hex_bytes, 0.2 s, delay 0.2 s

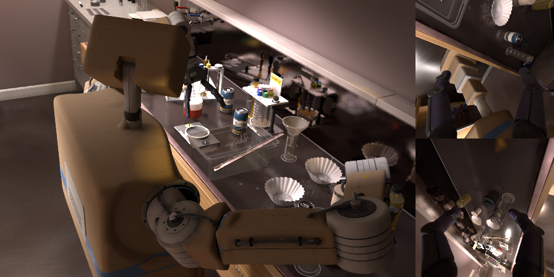R 442 724 846, 34 82 46, -86 47 -20, 91, tips 0 -54 146, 0 54 147. L 37 705 1412, 37 85 -38, 78 -50 -36, 126, tips 0 74 146, 0 -74 147. Base. Camera 1059, 3 50 86, 100 -7 0

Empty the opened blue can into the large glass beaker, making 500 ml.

7DE7EC81B8077FC78A45D800800800800800800800800800800800800000800800800800800800800800800
